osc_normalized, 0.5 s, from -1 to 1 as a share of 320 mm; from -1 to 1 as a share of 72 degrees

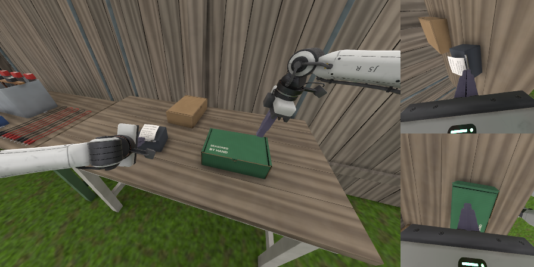R 567 -227 148, 14 11 -98, -96 26 -11, 0. L 575 258 98, 81 14 -58, -59 9 -80, 0. Base. Camera 155 1 472, 78 1 -62, 2 -100 0

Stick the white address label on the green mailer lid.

[0.000, 0.000, 0.000, 0.000, 0.000, 0.000, 0.99, -0.048, 0.004, 0.148, 0.000, 0.002, -0.003, 1.00, 0.000, 0.000, 0.000]
